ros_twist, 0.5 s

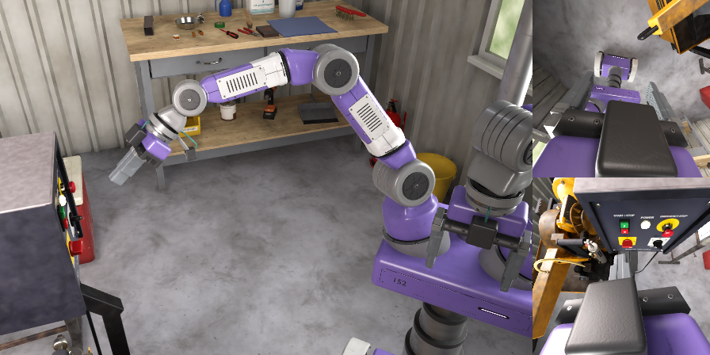R 414 -687 280, 59 -47 -66, -58 -81 7, 0. L 429 -4 336, 0 0 -100, 0 -100 0, 94. Camera 1025 -41 850, -74 -37 -56, -45 90 0

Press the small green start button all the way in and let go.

right_twist: {linear: {x: 0.069, y: -0.063, z: -0.052}, angular: {x: -0.17, y: -0.39, z: -0.26}}
right_gripper: {position: 0.000}
left_twist: {linear: {x: 0.000, y: 0.000, z: 0.000}, angular: {x: 0.00, y: 0.00, z: 0.00}}
left_gripper: {position: 0.094}
